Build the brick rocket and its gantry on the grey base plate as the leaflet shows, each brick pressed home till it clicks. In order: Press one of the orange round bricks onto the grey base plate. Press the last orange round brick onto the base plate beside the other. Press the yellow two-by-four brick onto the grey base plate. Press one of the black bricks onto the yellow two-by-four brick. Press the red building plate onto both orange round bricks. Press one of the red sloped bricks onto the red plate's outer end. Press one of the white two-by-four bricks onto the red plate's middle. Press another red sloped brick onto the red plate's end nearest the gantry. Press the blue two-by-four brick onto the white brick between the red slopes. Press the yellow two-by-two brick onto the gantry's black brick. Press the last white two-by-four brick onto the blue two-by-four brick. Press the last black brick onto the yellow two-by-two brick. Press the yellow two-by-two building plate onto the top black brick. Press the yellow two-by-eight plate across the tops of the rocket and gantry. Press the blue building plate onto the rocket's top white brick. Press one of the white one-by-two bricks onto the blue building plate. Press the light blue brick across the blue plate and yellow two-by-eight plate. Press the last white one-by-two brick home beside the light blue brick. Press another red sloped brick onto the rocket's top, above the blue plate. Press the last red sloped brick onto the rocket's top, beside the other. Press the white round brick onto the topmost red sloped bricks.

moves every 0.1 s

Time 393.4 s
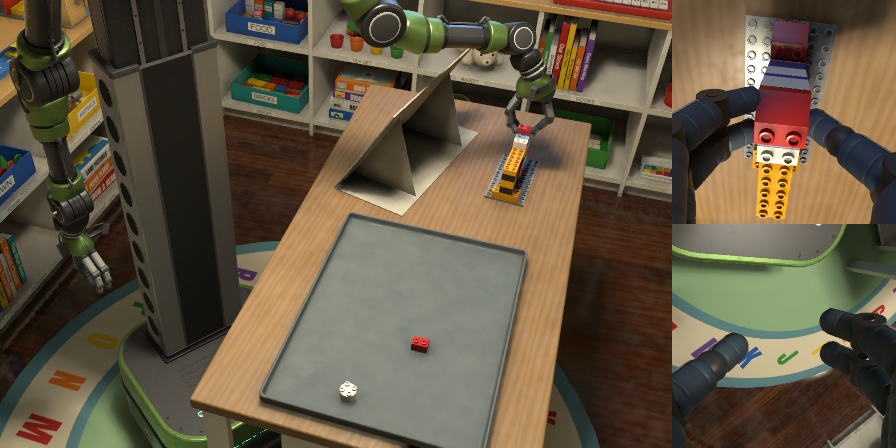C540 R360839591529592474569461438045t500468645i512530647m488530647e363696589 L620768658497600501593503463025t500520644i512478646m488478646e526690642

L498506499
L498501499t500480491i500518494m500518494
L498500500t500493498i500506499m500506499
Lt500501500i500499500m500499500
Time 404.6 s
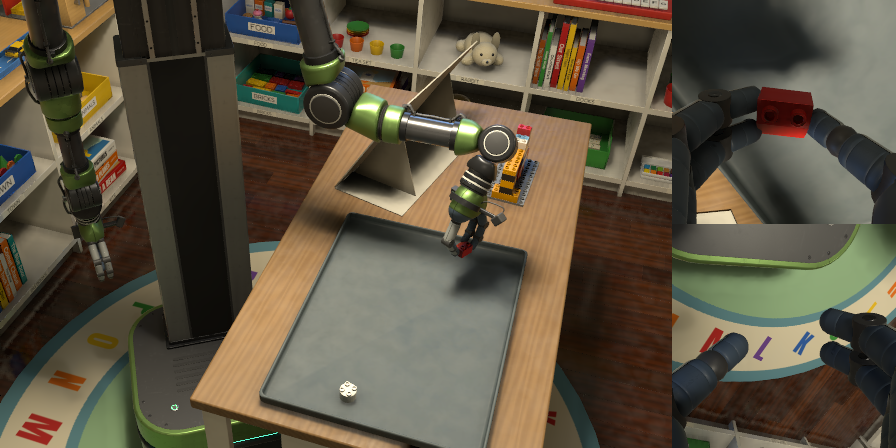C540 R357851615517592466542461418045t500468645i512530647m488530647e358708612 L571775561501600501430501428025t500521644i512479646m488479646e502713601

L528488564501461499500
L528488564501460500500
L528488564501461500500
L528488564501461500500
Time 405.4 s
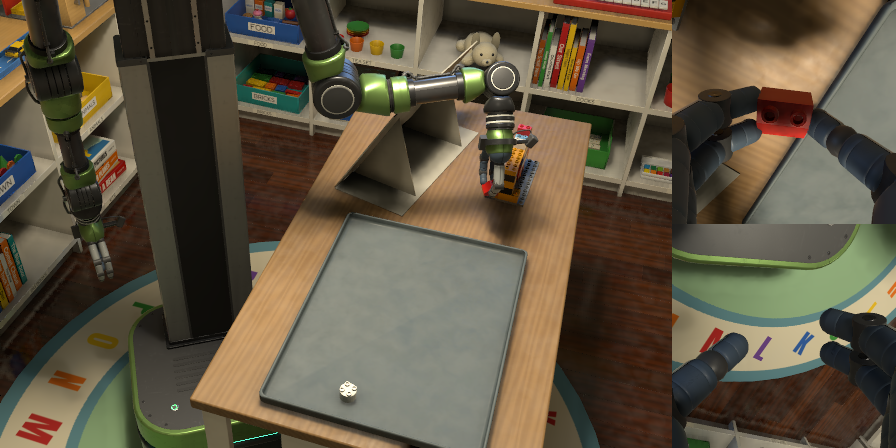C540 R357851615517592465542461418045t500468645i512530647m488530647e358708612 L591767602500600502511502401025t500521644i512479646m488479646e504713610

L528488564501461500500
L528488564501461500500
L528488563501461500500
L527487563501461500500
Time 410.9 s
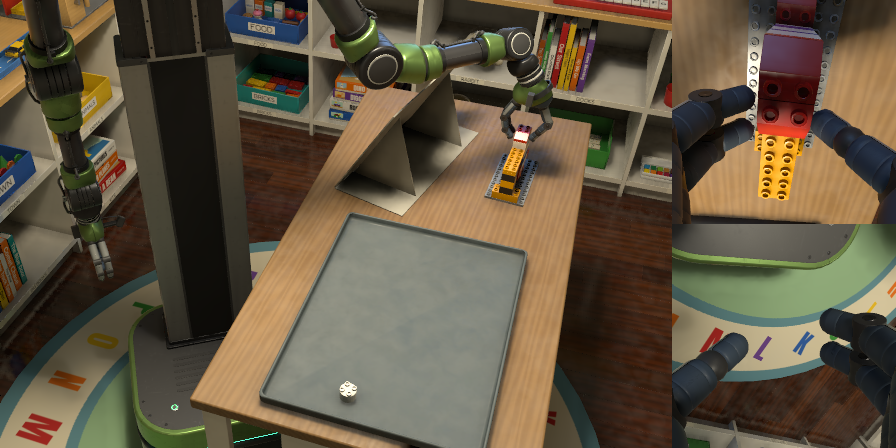C540 R357851615517592465542461418045t500468645i512530647m488530647e358708612 L616768652496600502593504464036t500526644i512473646m488473646e522705625

L499477497t500505501
L494474491500503500500i500498500m500498500
L489479482500506500500t500502501
L480490467500510500500
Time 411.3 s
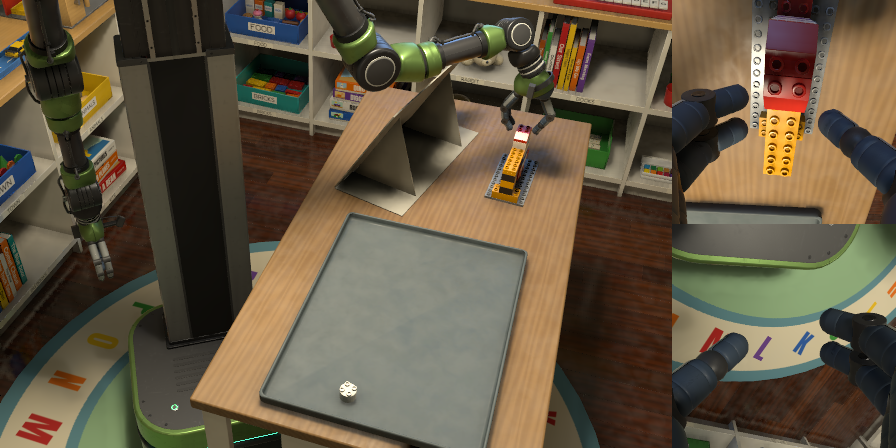C540 R357851615517592465542461418045t500468645i512530647m488530647e358708612 L615760649496600502592504461044t500531645i512470646m488470646e521706623

L472499452500514500500
L465505440499517500500t500501500
L461508434499519500500
L460510431499521500500
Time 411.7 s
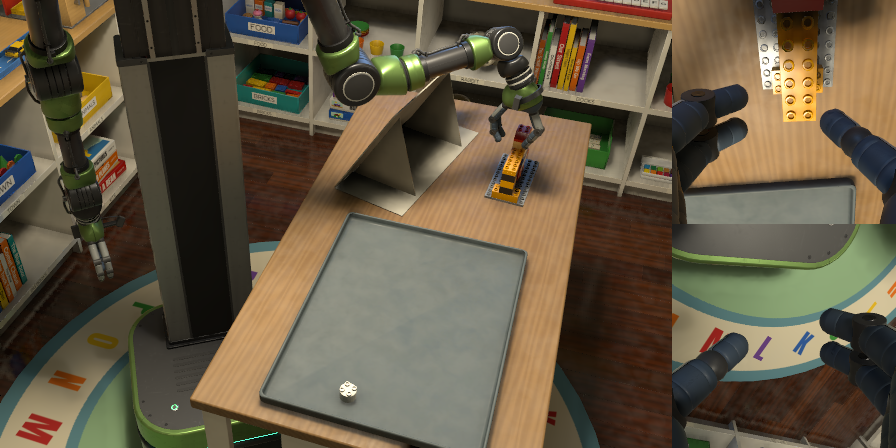C540 R357851615517592465542461418045t500468645i512530647m488530647e358708612 L605761633497600503584504446045t500532645i512470646m488469646e509711616

L459511430500521500500
L458511429499521500500
L458511429499521500500
L458511429499521500500
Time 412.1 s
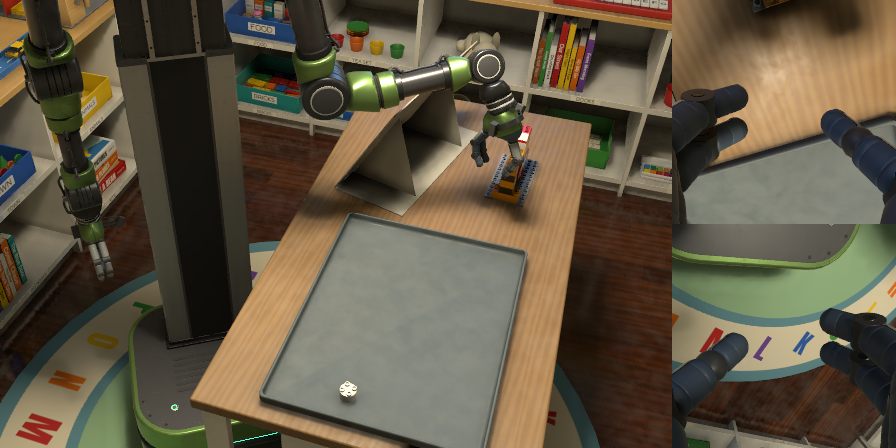C540 R356851615517592466542461418045t500468645i512530647m488530647e358708612 L591764610498600503569504428046t500532645i512470646m488469646e495715610

L458511429499522500500
L458511429499522500500
L458511429499521500500
L459512430499521500500
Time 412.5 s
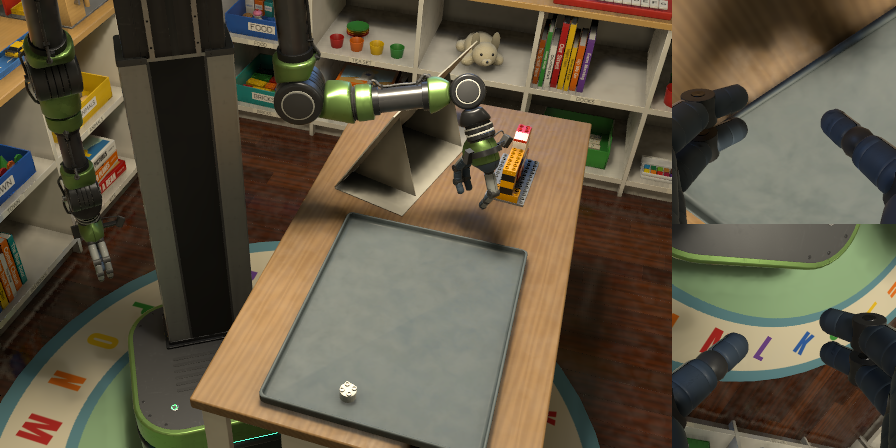C540 R356851615517592466542461418045t500468645i512530647m488530647e358708612 L577767588499600504550503413046t500532645i512470646m488469646e483716608

L459512430499521500500
L459512430498521501500
L459511429498521500500
L459511429498521500500
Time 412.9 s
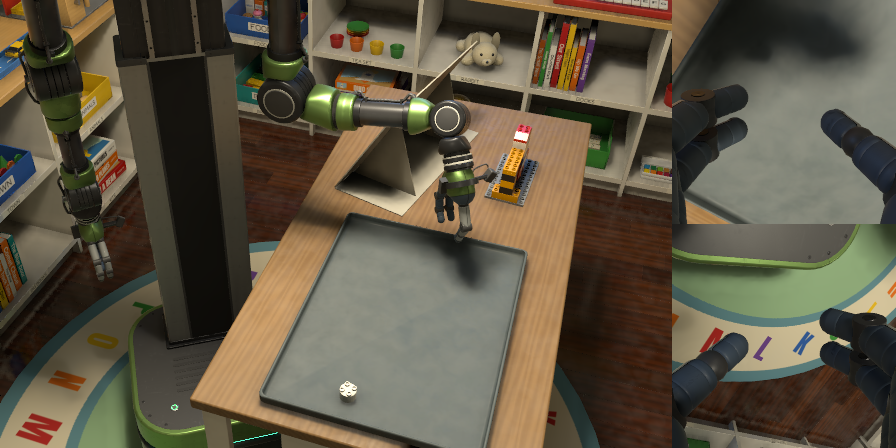C540 R356851615517592466542461418045t500468645i512530647m488530647e358708612 L564770566500600503528503404046t500532645i512470646m488469646e477716609

L458511429499522500500
L459511429499522501500
L459511429499521501500
L459511428498521501500
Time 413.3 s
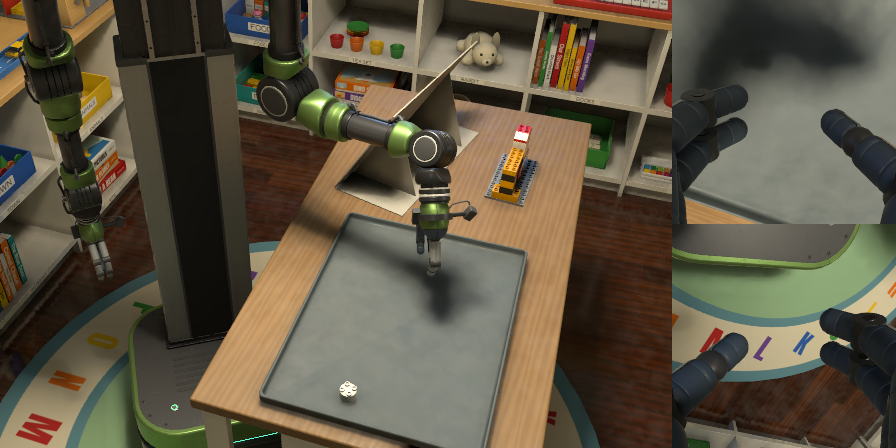C540 R356851615517592466542461418045t500468645i512530647m488530647e358708612 L550774543501600503504503400046t500532645i512470646m488469646e479716609

L459512428498521501500
L459512428498521501500
L459511428498521500500
L459511428498521500500
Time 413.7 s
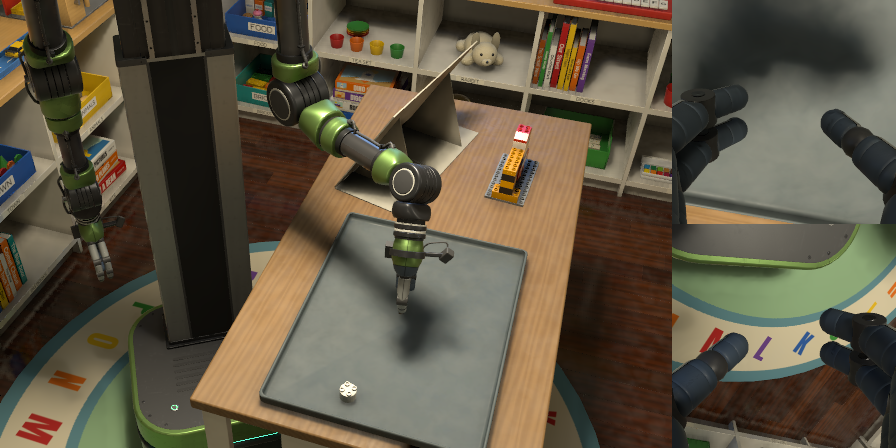C540 R356851615517592466542461418045t500468645i512530647m488530647e358708612 L536777521501600502481502402046t500532645i512470646m488469646e484716603

L459511429498521501500
L459511429499521501500
L459510429499521501500
L461509432499520501500
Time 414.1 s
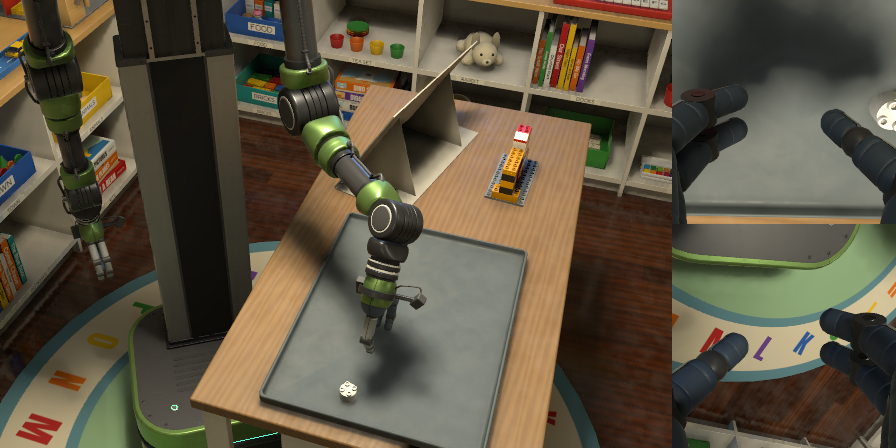C540 R356851615517592466542461418045t500468645i512530647m488530647e358708612 L522781499501600501458502409046t500532645i512470646m488469646e490714590

L465509439499518501500
L472511451499514501500
L480513464499511501500
L488511479
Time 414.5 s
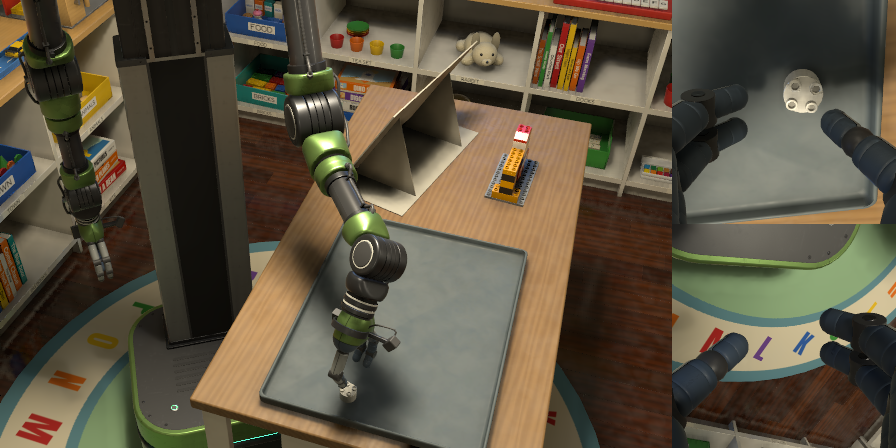C540 R356851615517592466542461418045t500468645i512530647m488530647e358708612 L512784482500600501443501418046t500532645i512470646m488469646e493709574

hold
L498503497499501500500
hold
hold
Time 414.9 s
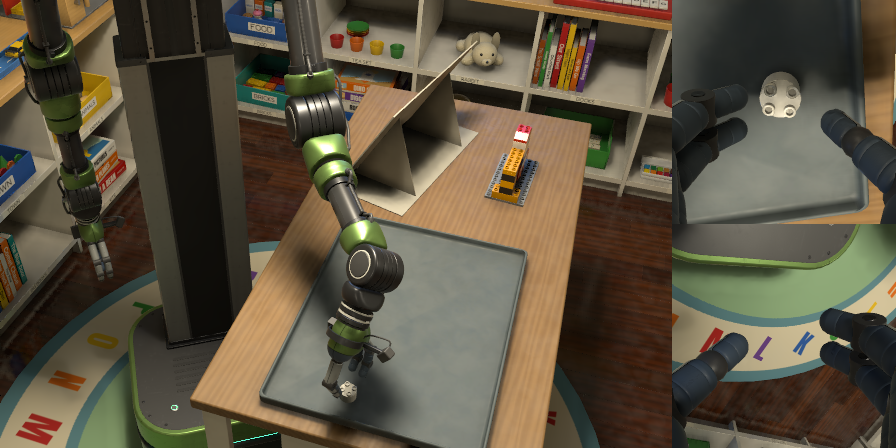C540 R356851615517592466542461418045t500468645i512530647m488530647e358708612 L510786479500600501441501419046t500532645i512470646m488469646e493708572

hold
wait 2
L500501502
hold
hold
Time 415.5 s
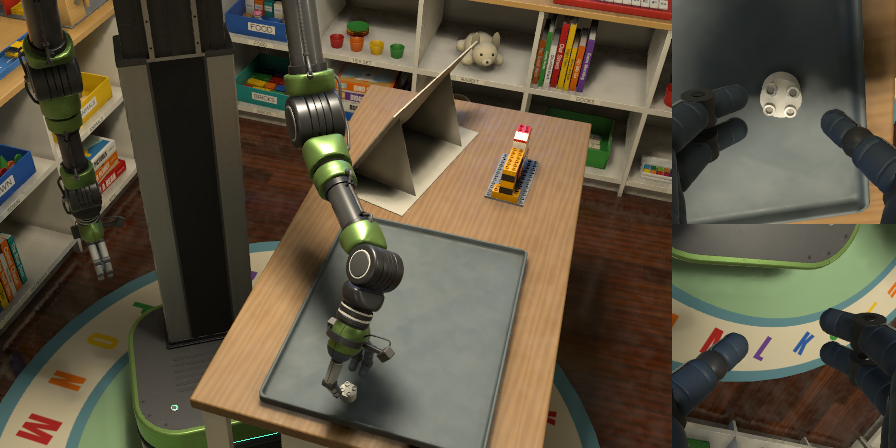C540 R356851615517592466542461418045t500468645i512530647m488530647e358708612 L510786479500600500441500419046t500532645i512470646m488469646e493708572

hold
hold
L501505501
L501510501499501500500
L501515501
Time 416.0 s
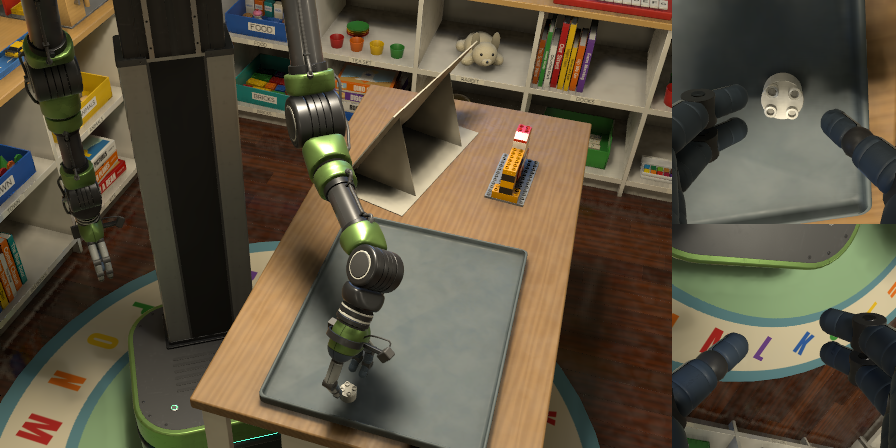C540 R356851615517592466542461418045t500468645i512530647m488530647e358708612 L510787479500600500440500420046t500532645i512470646m488469646e493708572

L501519502
L501518501
L500516501500500500500t500496500i500504500m500504500
L500511500t500488500i500512500m500512500
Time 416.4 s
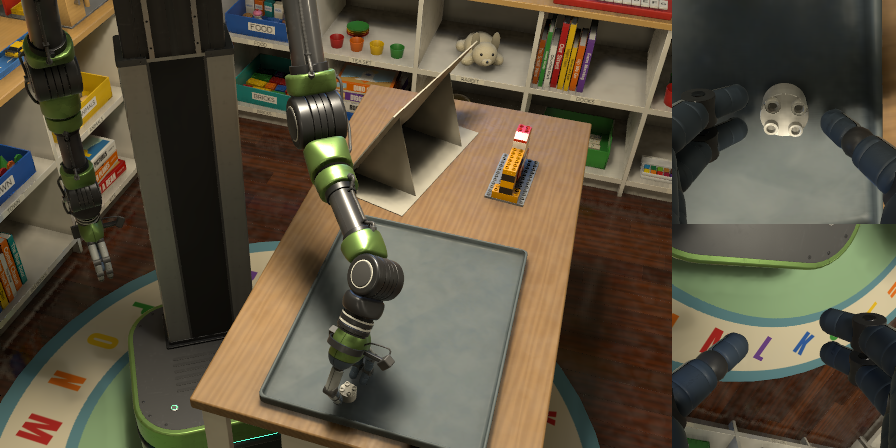C540 R356851615517592466542461418045t500468645i512530647m488530647e358708612 L511792480500600500440500420045t500532645i512470646m488470646e494707570

L500507500
Lt500488500i500512500m500512500
Lt500497499i500502499m500502499
Lt500488495i500509496m500509496
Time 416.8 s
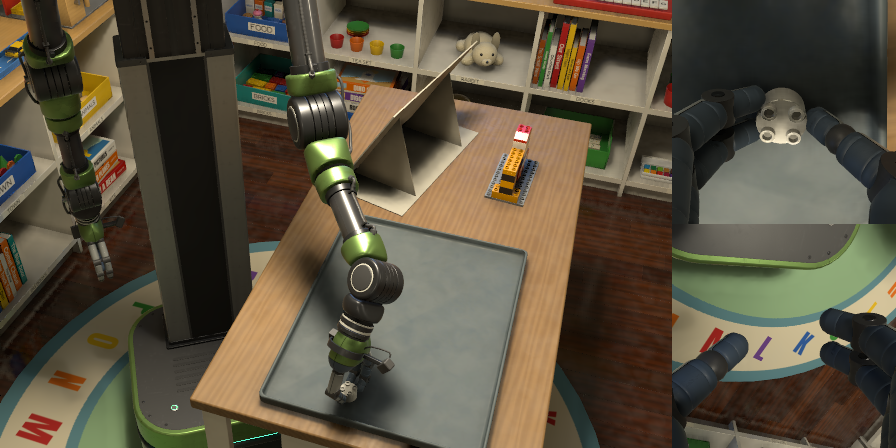C540 R356851615517592466542461418045t500468645i512530647m488530647e358708612 L511794480500600500440500420025t500522646i512480647m488479647e495707569

Lt500478489i500517493m500518493
Lt500473486i500521491m500522491
L500499501t500475488
L500491501i500522491m500523491
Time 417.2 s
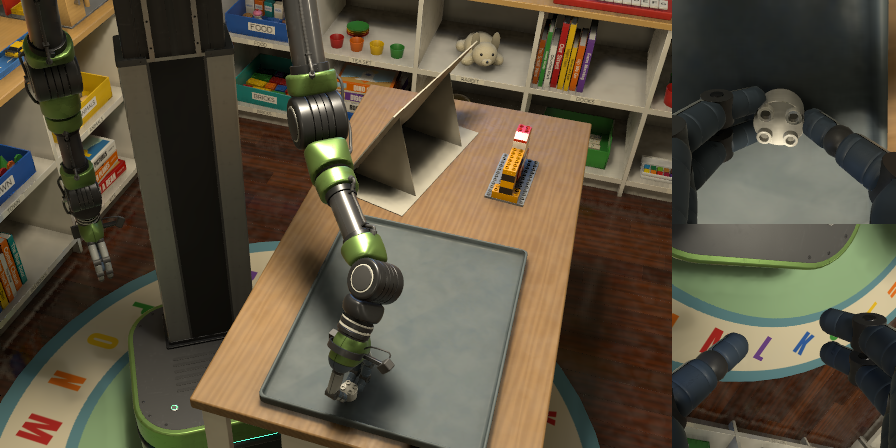C540 R356851615517592466542461418045t500468645i512530647m488530647e358708612 L511794480500600500440500420022t500519644i512480646m488479646e495707569

L500481502
L503475506500499500500
L507474513500496500500
L515479527500492500500
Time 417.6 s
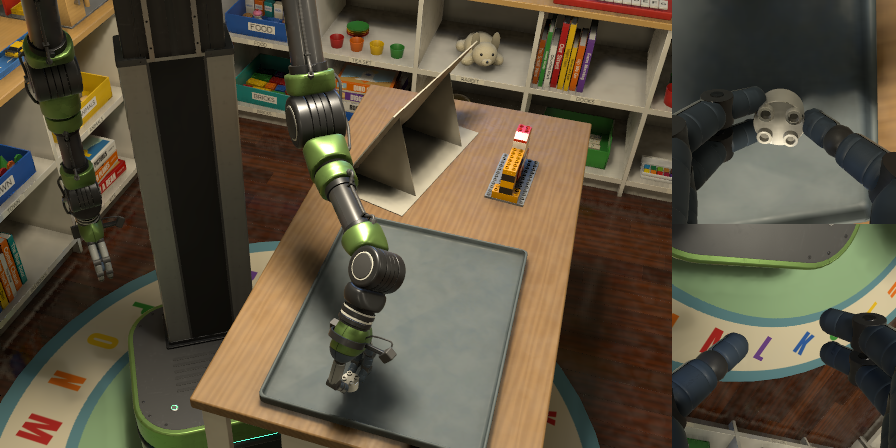C540 R356851615517592466542461418045t500468645i512530647m488530647e358708612 L511787481500600500441500419022t500519644i512480646m488479646e493709573

L523484540500488500500
L530488554501485500500
L535489563501482500500
L538489568501480500500
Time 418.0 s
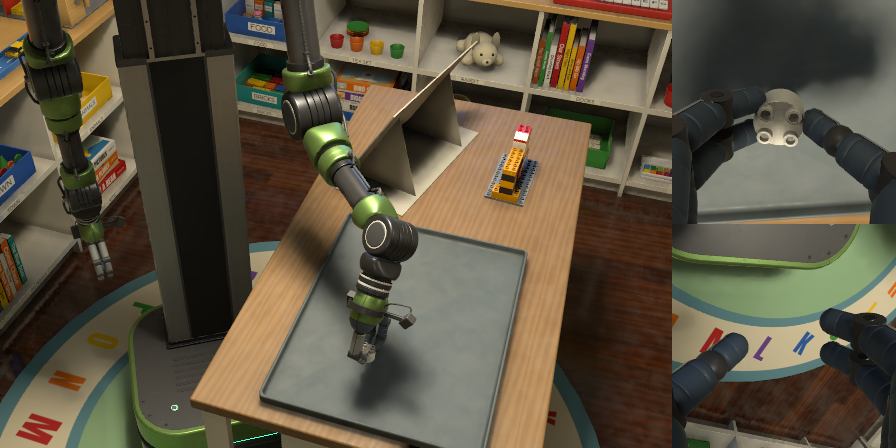C540 R356851615517592466542461418045t500468645i512530647m488530647e358708612 L521782496500600500454500411022t500519644i512480646m488479646e491713588

L540489570501479500500
L540489570501479499500
L540490571501479499500
L539490571501480499500
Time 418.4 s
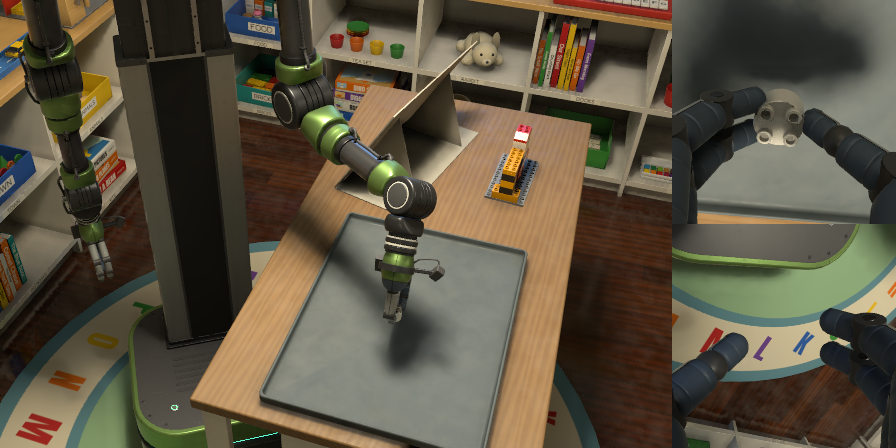C540 R356851615517592466542461418045t500468645i512530647m488530647e358708612 L534778518500600500476500403022t500519644i512480646m488479646e485716602

L540490571501480500500
L540490570501479500500
L540490570501479500500
L540490570502479499500
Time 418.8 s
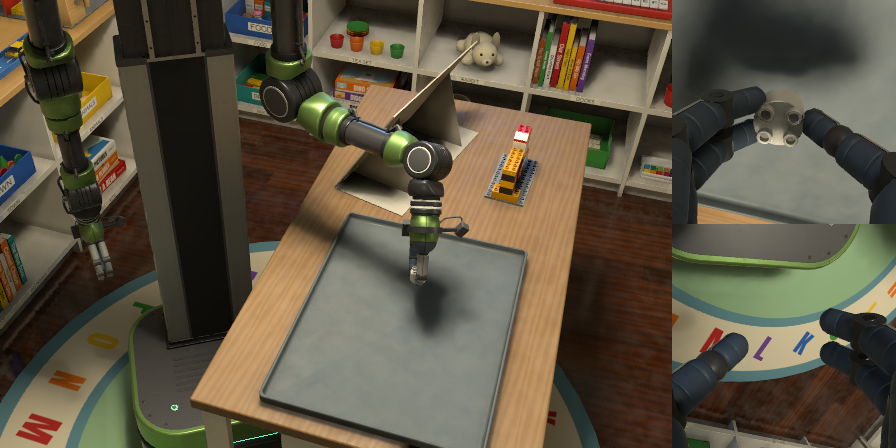C540 R356851615517592466542461418045t500468645i512530647m488530647e358708612 L548774540499600500499500400022t500519644i512481646m488479646e479716609

L540490571502480499500
L541490571502480499500
L541490571502479500500
L541490570502479500500
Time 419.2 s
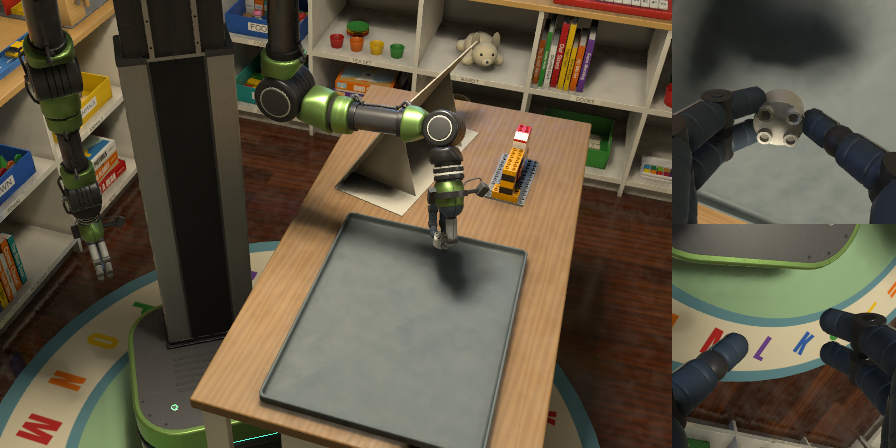C540 R356851615517592466542461418045t500468645i512530647m488530647e358708612 L561771562499600501521501402021t500519644i512481646m488479646e477716609

L541490570501479500500
L541490570501479500500t500476489m500524490
L541490571501479500500
L541489571502479500500
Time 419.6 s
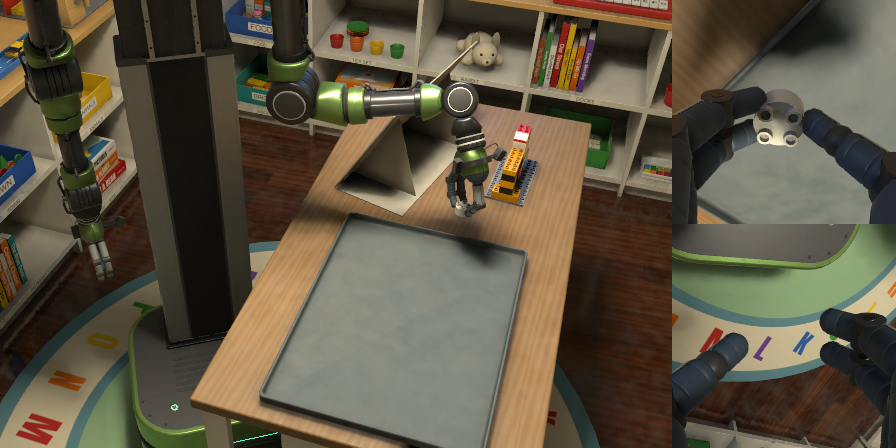C540 R356851615517592466542461418045t500468645i512530647m488530647e358708612 L575767584499600501544501410021t500519644i512481646m488479646e482716608

L541489571502480500500
L541489571502480500500
L541489571501480500500
L541489571501479500500
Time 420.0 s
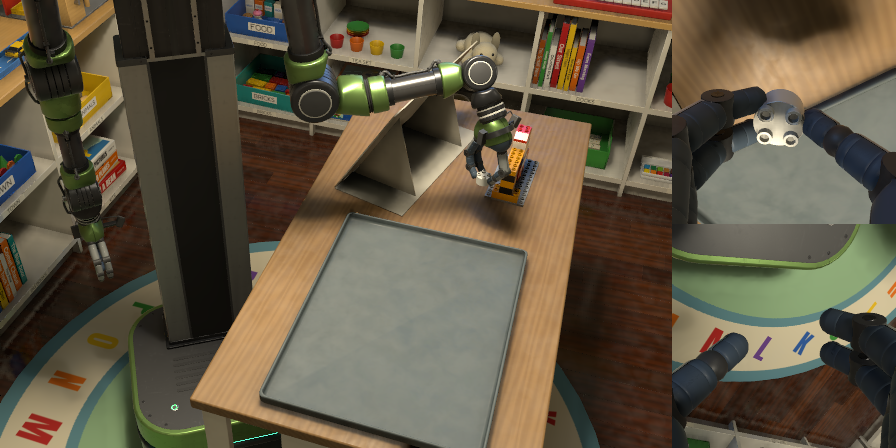C540 R356851615517592466542461418045t500468645i512530647m488530647e358708612 L588763607498600501563502422021t500519644i512481646m488479646e493715609

L541489571501479500500
L540489571502479500500
L540489570502479500500
L539488569501480500500
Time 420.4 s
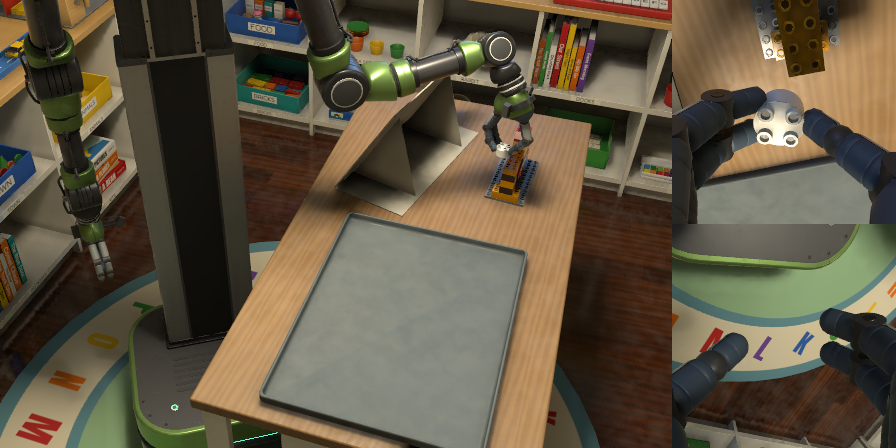C540 R357851615517592465542461418045t500468645i512530647m488530647e358708612 L602760629497600501579503439021t500519644i512481646m488479646e507712615

L538489567501481500500
L533490560501482499500
L528493551501485499500t500477490i500522491
L520501536501489499500
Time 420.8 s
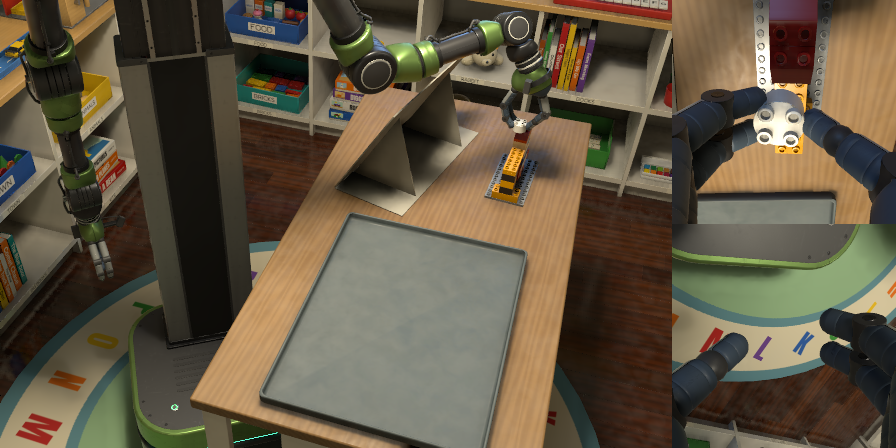C540 R357851615517592465542461418045t500468645i512530647m488530647e358708612 L614757649497600501590503456021t500519644i512481646m488479646e520706624

L513508523501493500500
L506509512
L502506505
hold
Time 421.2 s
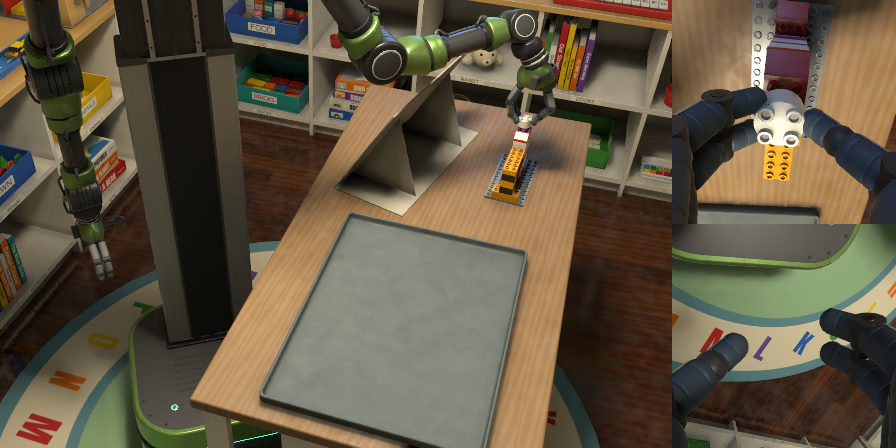C540 R357851615517592465542461418045t500468645i512530647m488530647e358708612 L618759655496600501592504462021t500519644i512481646m488480646e524703627

hold
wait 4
L499500498
hold
hold
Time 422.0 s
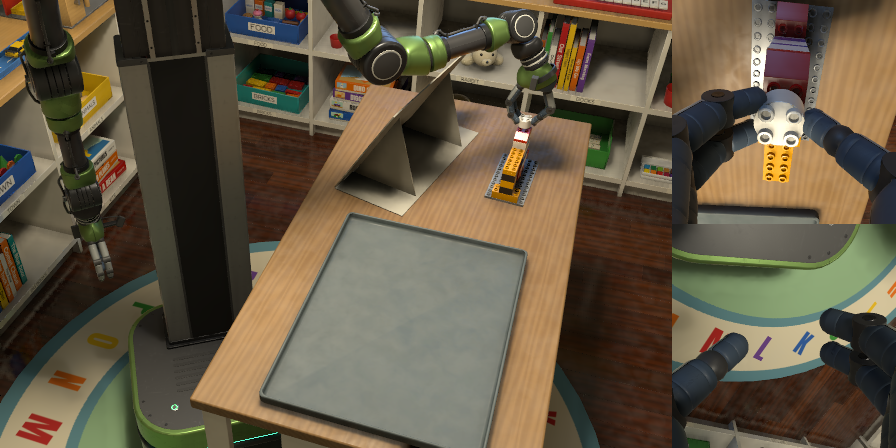C540 R357851615517592465542461418045t500468645i512530647m488530647e358708612 L618759655497600502592504462021t500519644i512481646m488480646e524703626

hold
L501500500
L502501501500500501500
hold
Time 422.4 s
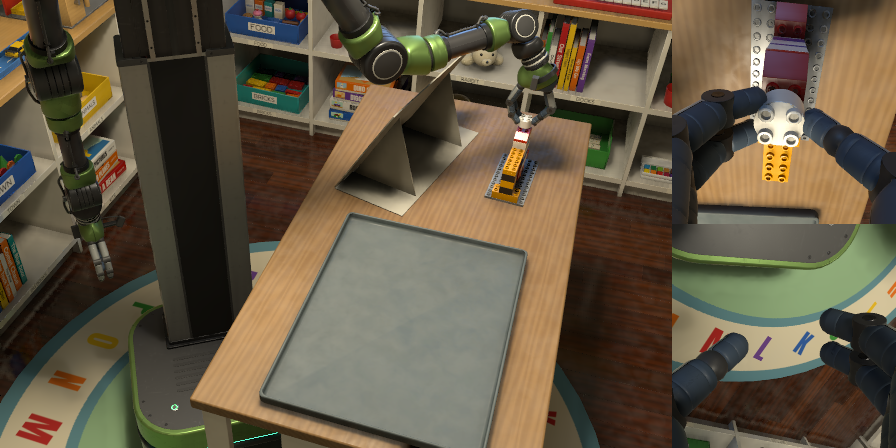C540 R356851615517592465542461418045t500468645i512530647m488530647e358708612 L618759655496600502592504462021t500519644i512481646m488480646e525703627

L501503501
L500505500
L499506499
L499507499
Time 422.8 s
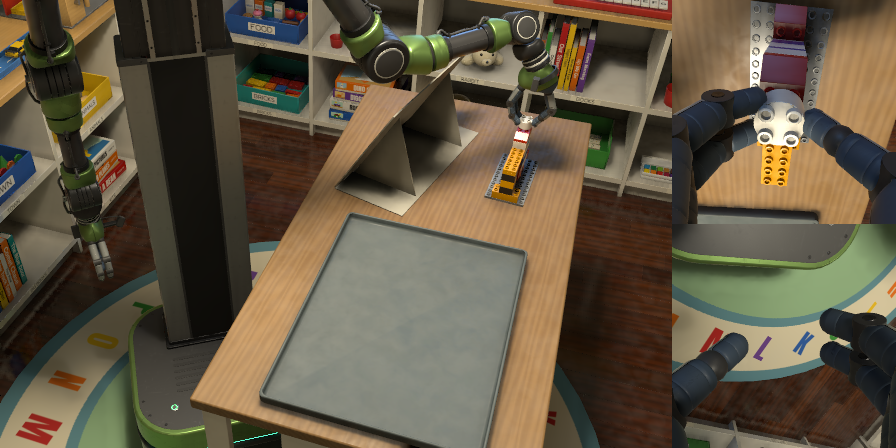C540 R357851615517592465542461418045t500468645i512530647m488530647e358708612 L619760655496600502592505462021t500519644i512481646m488480646e526703627

L499507499
L499509499
L499510499
L499512499
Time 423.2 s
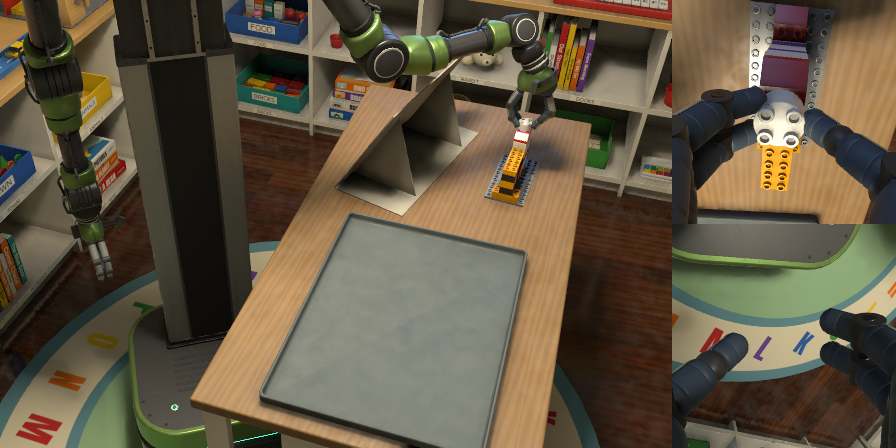C540 R356851615517592465542461418045t500468645i512530647m488530647e358708612 L619762655496600502592504462021t500519644i512481646m488480646e526702627

L499514499
L499514499
hold
Lt500475488i500521492m500522492
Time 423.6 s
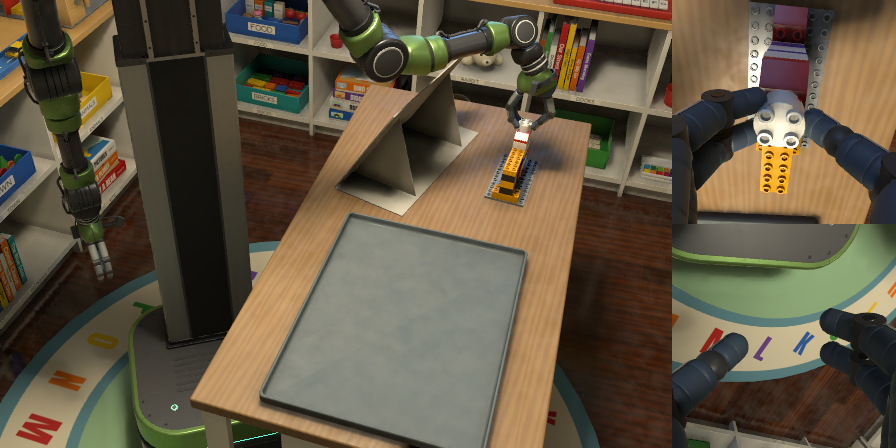C540 R356852615518592466542461418045t500468645i512530647m488530647e358708612 L619762655496600502592504462021t500518643i512481645m488479646e526702627

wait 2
L499506499
L499501499t500481492i500516494m500517494
L499500499t500493498i500506499m500506499
Lt500501500i500499500m500499500
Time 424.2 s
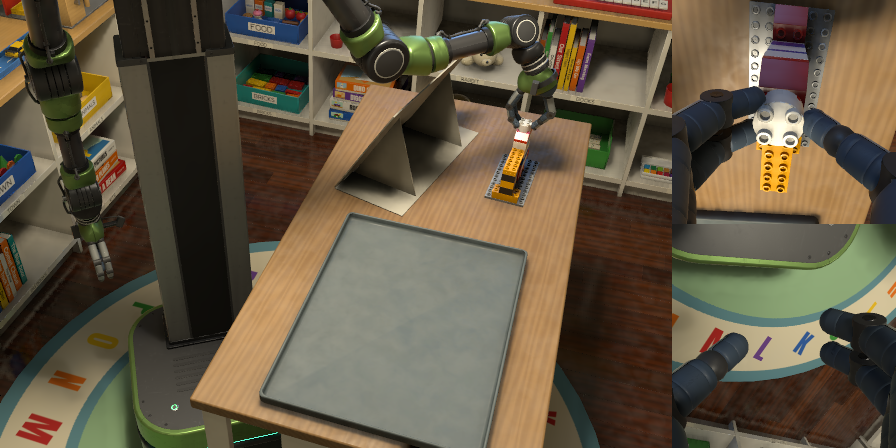C540 R357851615517592465542461418045t500468645i512530647m488530647e358708612 L619762655495600502592505462023t500519644i512480646m488478646e526702627

Lt500502500i500498500m500498500
Lt500503500i500498500m500498500
Lt500504500i500497500m500497500
Lt500507501i500494500m500495500
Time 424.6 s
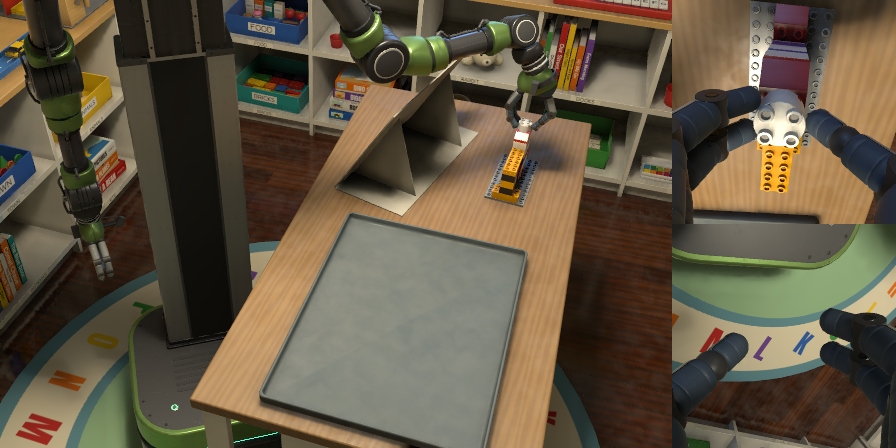C540 R357851615517592465542461418045t500468645i512530647m488530647e358708612 L619762655495600501592505462030t500523644i512477646m488475646e526703627

L499500500i500494500
hold
Lt500502501
L499498499t500506501i500495500m500496500
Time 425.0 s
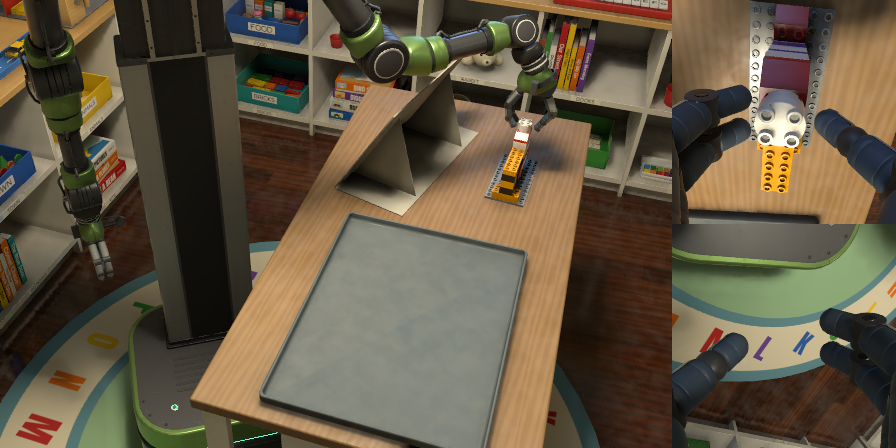C540 R357851615517592465542461418045t500468645i512530647m488530647e358708612 L618762655496600501592505462040t500529645i512472646m488472646e525703627

L499487499t500511500i500490500m500490500
L498476497t500509500
L492471491t500506500
L483472482
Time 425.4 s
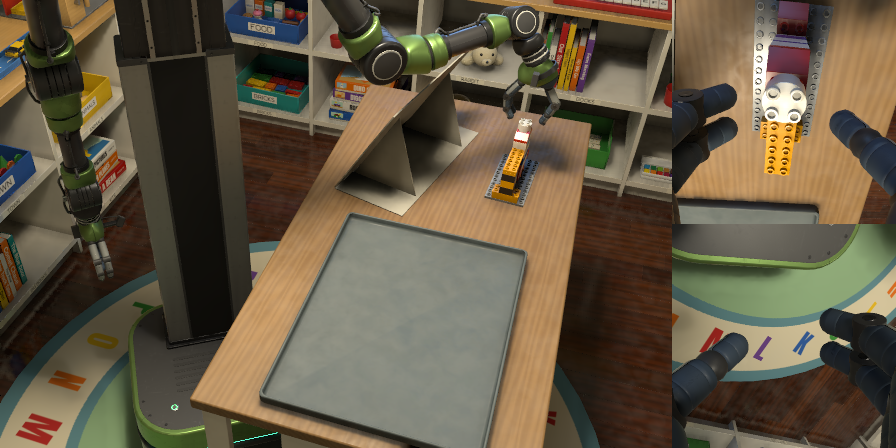C540 R357851615517592465542461418045t500468645i512530647m488530647e358708612 L617755654496600502592505462059t500538645i512463646m488463646e524703626

L470476468
L459478457
L452480450
L451480449
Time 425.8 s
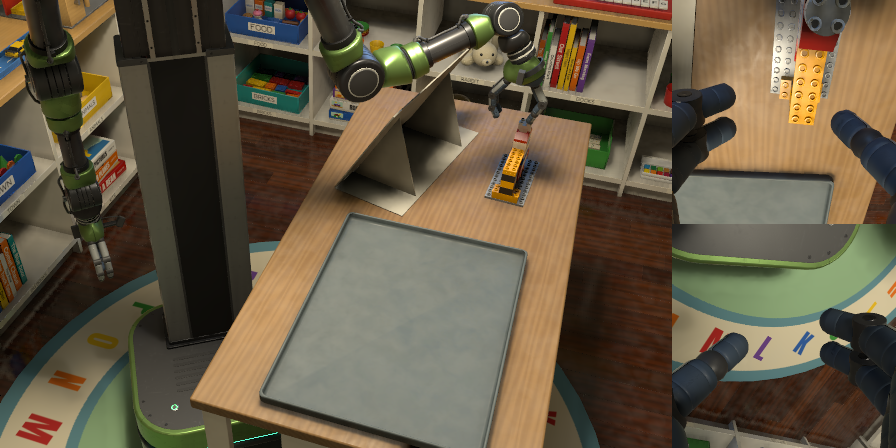C540 R356851615517592465542461418045t500468645i512530647m488530647e358708612 L605748641496600502592504462060t500539645i512462646m488462646e513710620

L456484455
L465487464
L477493477
L488497488
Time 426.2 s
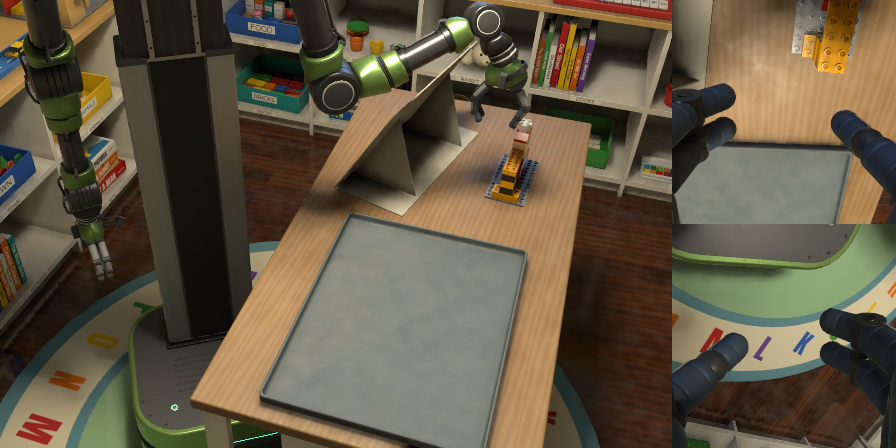C540 R356851615517592466542461418045t500468645i512530647m488530647e358708612 L594744631496600502592504462060t500539645i512462646m488462646e501714614

hold
hold
hold
hold
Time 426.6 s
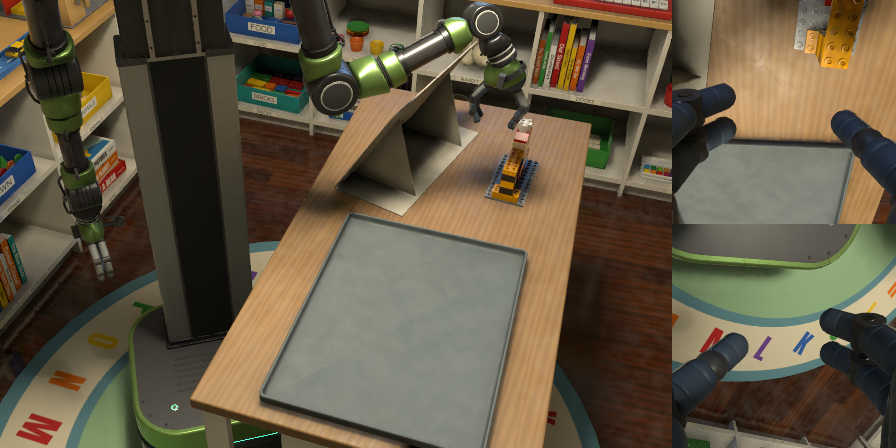C540 R356851615517592465542461418045t500468645i512530647m488530647e358708612 L593743630496600502592505462060t500539645i512462646m488462646e500714613

hold
hold
hold
hold
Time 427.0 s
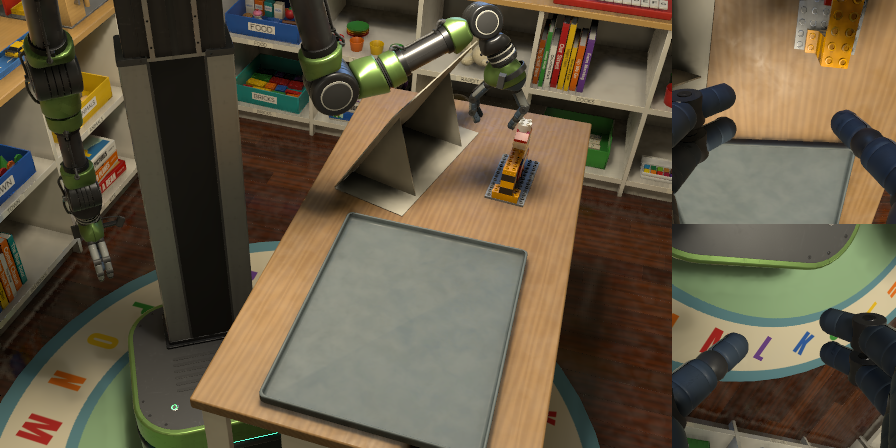C540 R356851615517592465542461418045t500468645i512530647m488530647e358708612 L593743630496600502592505462060t500539645i512462646m488462646e500714613

done
